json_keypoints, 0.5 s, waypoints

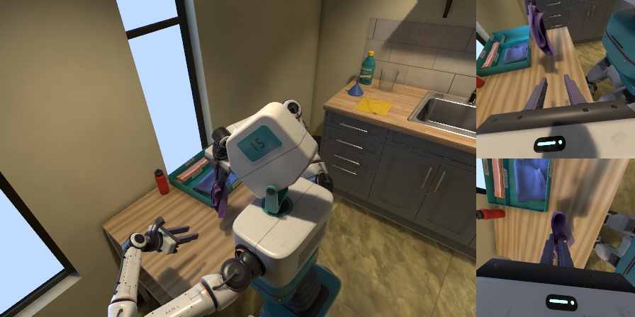R 422 -67 292, 21 1 -98, -97 -6 -21, 9. L 375 154 206, 0 -81 -59, -100 0 0, 45. Base. Camera -289 524 1132, 55 -56 -62, -75 -66 -7
{"right": {"points": [396.0, -68.3, 409.4, 435.7, -66.4, 295.3, 407.7, -68.1, 289.1]}, "left": {"points": [375.0, 250.4, 277.5, 343.0, 153.7, 206.3, 407.7, 153.7, 206.6]}, "base": [0.0, 0.0, 0.000]}

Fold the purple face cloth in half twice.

{"right": {"points": [393.4, -60.9, 409.4, 431.6, -58.4, 294.9, 406.4, -59.9, 289.4]}, "left": {"points": [375.0, 247.4, 276.8, 343.4, 149.7, 206.8, 408.2, 150.1, 207.1]}}
